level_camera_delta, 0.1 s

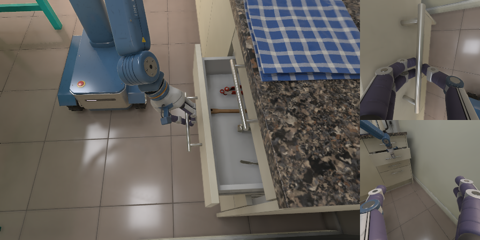R -797 405 317, 87 24 -43, -45 1 -89, 126, tips 0 -75 146, 12 74 147, -12 74 147. L 16 564 277, 47 87 -12, -88 47 -3, 4, tips 0 9 144, 12 -13 147, -12 -11 146. Camera 602, -1 90 44, 100 1 0

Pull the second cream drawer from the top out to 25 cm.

R500500500500500500500 L448499498500500501496t500477486i500523489m500520490
